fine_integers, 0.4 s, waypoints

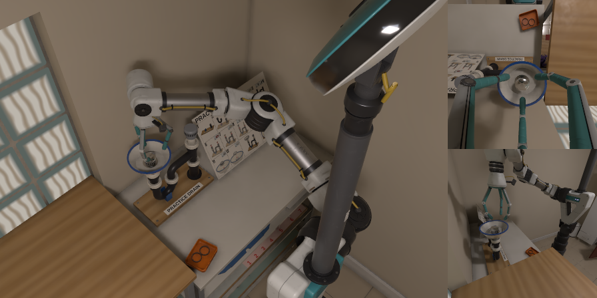R 680 -16 383, 0 0 -100, 50 87 0, 65, tips 0 -39 199, 34 19 199, -33 20 199. Base. Camera -142 495 1522, 44 -46 -77, -72 -69 0
68009,-1558,38264,8039,30343,19,6495,0,-3932,19929,3355,1913,19886,-3321,1982,19894,0,0,0

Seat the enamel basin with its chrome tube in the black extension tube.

63905,-1612,42264,7998,30323,29,6509,0,-3952,19925,3391,1922,19891,-3304,1984,19897,6,34,2
